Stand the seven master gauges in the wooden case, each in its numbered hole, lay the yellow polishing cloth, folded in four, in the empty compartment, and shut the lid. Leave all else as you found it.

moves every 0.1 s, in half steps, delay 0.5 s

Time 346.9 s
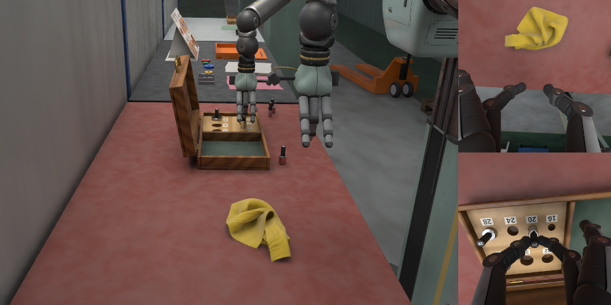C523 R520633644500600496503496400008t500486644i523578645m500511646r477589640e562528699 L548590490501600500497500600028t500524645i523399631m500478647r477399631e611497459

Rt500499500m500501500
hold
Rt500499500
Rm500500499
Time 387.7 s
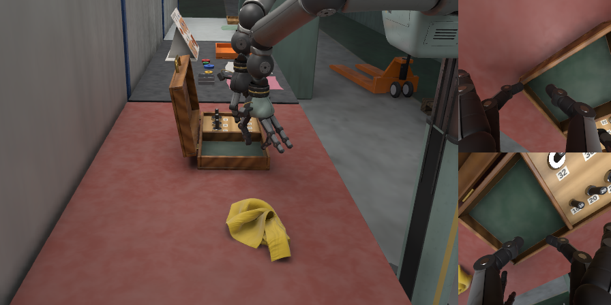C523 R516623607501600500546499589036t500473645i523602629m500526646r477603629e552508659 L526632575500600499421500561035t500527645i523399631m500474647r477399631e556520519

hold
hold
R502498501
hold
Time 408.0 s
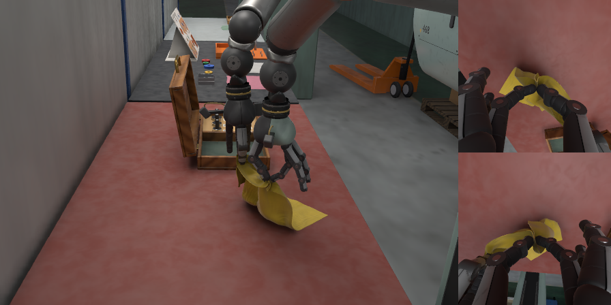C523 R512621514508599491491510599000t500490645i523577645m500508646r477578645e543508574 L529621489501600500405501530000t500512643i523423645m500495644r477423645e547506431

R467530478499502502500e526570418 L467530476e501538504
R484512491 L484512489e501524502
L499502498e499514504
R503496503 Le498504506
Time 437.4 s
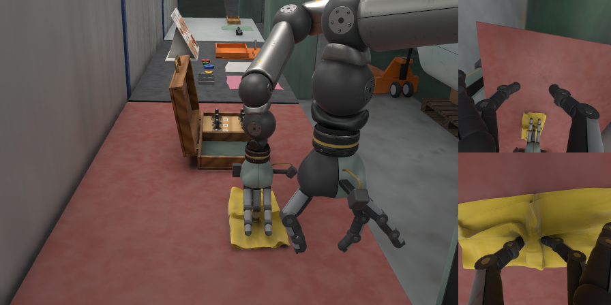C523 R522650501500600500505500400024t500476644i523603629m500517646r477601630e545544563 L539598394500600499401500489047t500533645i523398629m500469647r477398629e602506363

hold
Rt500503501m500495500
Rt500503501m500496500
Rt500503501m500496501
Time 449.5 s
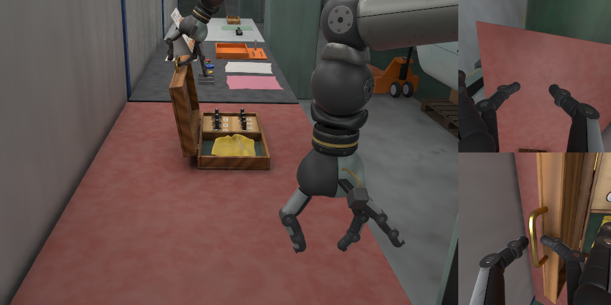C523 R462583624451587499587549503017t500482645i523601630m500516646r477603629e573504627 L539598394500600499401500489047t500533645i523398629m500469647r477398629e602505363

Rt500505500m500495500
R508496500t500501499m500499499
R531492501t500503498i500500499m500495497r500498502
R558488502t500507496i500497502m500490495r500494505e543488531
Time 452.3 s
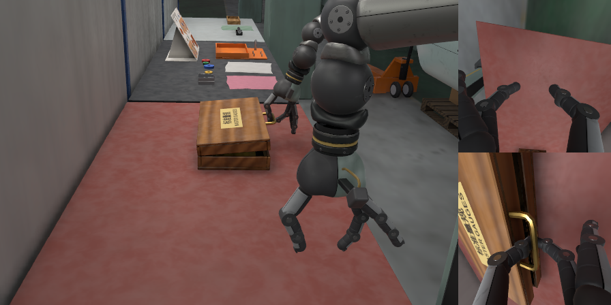C523 R543634626463593499593537503000t500493644i523584643m500501645r477579644e630523648 L539598394500600499401500489047t500533645i523398629m500469647r477398629e602505363

hold
Rt500505497m500493496r500506497
Rt500496500i500510494m500505500r500516490
Rt500490500i500515489m500513501r500517489
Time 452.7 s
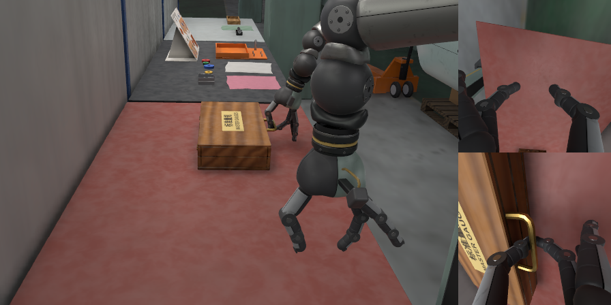C523 R544639627463593500593537503000t500491644i523584643m500503645r477578645e626523648 L539598394500600499401500490047t500533645i523398629m500469647r477398629e602505363

Rt500490500m500513501r500513491
Rt500492500m500510501r500510493
Ri500506495
Rr500505496
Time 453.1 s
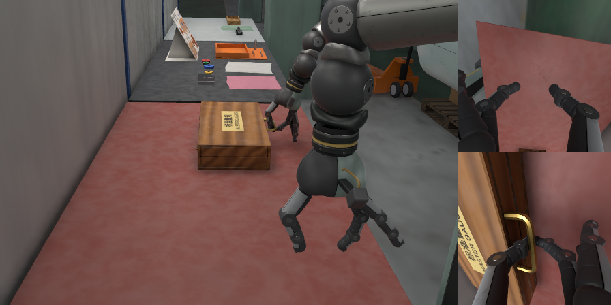C523 R545640626463593500593537503000t500491644i523585643m500504645r477581644e626523648 L539598394500600499401500490047t500533645i523398629m500469647r477398629e602505363

R502496501
R508484500i500504497r500502498
R515468498
R523450498i500504496
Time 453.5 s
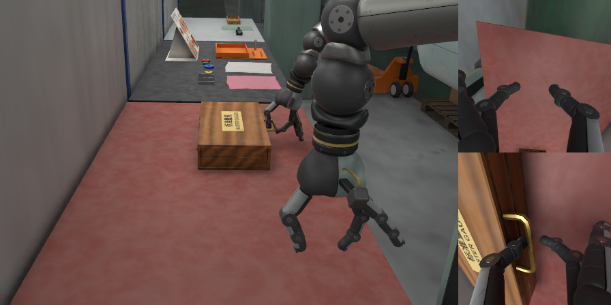C523 R545640627463593500593537503018t500481644i523595635m500517646r477599632e626523648 L539598394500600499401500490047t500533645i523398629m500469647r477398629e602505363

R529438500i500504497
R537426500
R542414500
R546406501e580496484
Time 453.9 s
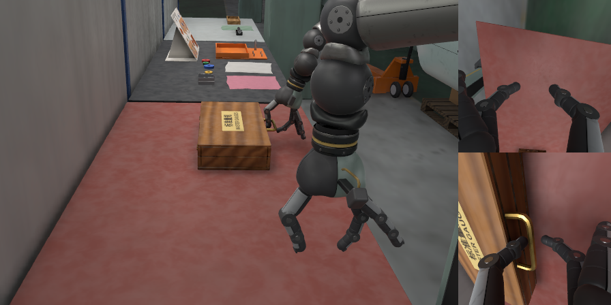C523 R546638627463593500593537503021t500480644i523598633m500518646r477602629e627523648 L539598394500600499401500490047t500533645i523398629m500469647r477398629e602505363

R548406499
R542422500
R529448500
R515474500
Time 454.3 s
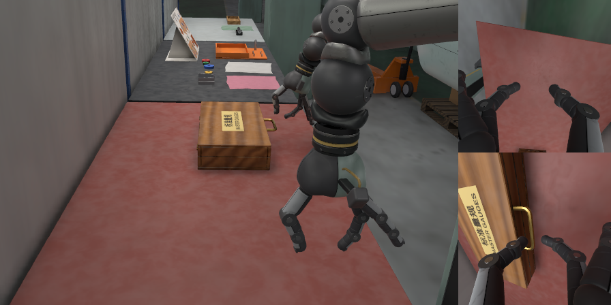C523 R552623627463593500593537503021t500480644i523602630m500518646r477602629e640521648 L539598394500600499401500489047t500533645i523398629m500469647r477398629e602505363

hold
hold
hold
hold
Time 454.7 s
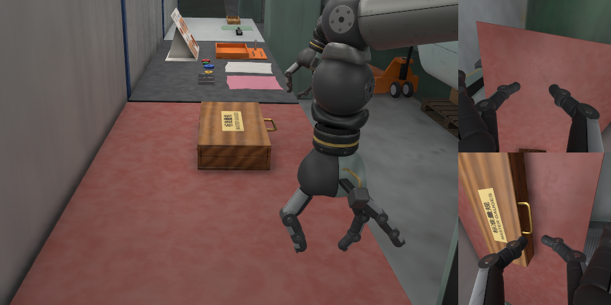C523 R561605627463593500593537503021t500480644i523602629m500518646r477602629e657520644 L539598394500600499401500489047t500533645i523398629m500469647r477398629e602505363

hold
hold
hold
hold
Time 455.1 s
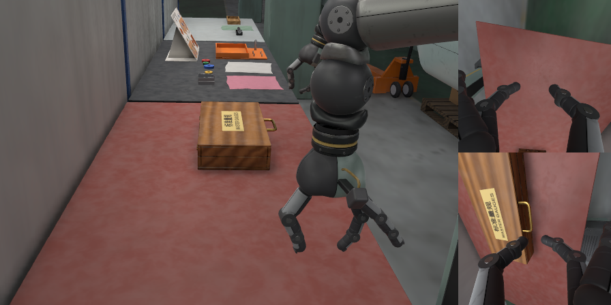C523 R562604627463593500593537503021t500480644i523602629m500518646r477602629e659519643 L539598394500600499401500490047t500533645i523398629m500469647r477398629e602505363

hold
hold
hold
hold
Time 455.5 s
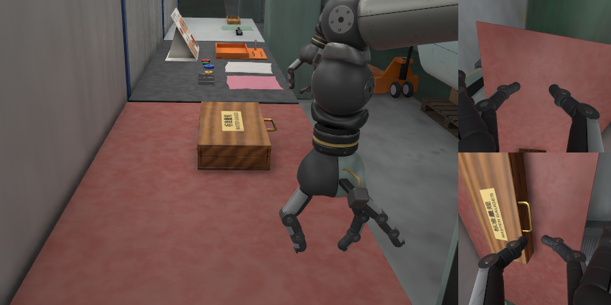C523 R562604627463593500593537503021t500480644i523602629m500518646r477602629e659519643 L539598394500600499401500489047t500533645i523398629m500469647r477398629e602505363

hold
hold
hold
hold
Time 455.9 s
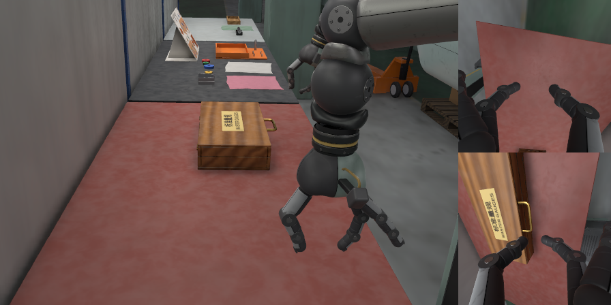C523 R562604627463593500593537503021t500480644i523602629m500518646r477602629e659519643 L539598394500600499401500489047t500533645i523398629m500469647r477398629e602505363

hold
hold
hold
hold
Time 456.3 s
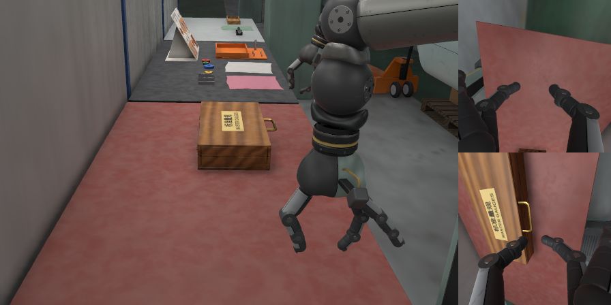C523 R562604627463593500593537503021t500480644i523602629m500518646r477602629e659519643 L539598394500600499401500489047t500533645i523398629m500469647r477398629e602505363

done
